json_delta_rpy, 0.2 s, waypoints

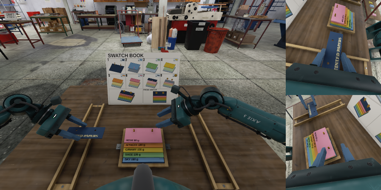R 411 -72 98, 13 70 -70, 98 -18 -1, 48. L 371 256 75, -1 -70 -71, -100 0 0, 51. Base. Head 0 39. Camera 114 0 478, 77 0 -64, 0 -100 0

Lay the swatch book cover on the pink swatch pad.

{"right": {"position": {"x": 31.7, "y": -36.6, "z": 0.0}, "rotation": {"roll": 0.0, "pitch": 0.0, "yaw": -9.5}}, "left": {"position": {"x": 3.0, "y": -51.0, "z": 7.0}, "rotation": {"roll": -0.2, "pitch": 0.0, "yaw": 0.0}, "grip": 0.36}, "base": {"forward": -0.1, "left": 0.0, "turn_left": 0.0}}
